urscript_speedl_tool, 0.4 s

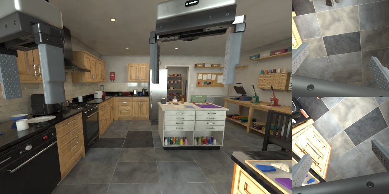R 76 -9 199, 0 100 0, -93 0 37, 110. L -180 17 169, 0 100 0, -93 0 37, 110. Base. Head 21 8. Camera 449, 0 13 99, 100 0 0

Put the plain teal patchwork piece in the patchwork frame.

speedl(in_tool([0.000, 0.000, 0.000, 0.00, 0.00, 0.00]), a=5) # right
rq_move(0) # right
speedl(in_tool([0.000, 0.000, 0.000, 0.00, 0.00, 0.00]), a=5) # left
rq_move(0) # left
set_base([0.299, -0.021, -0.360])
set_head([0.00, 0.00])
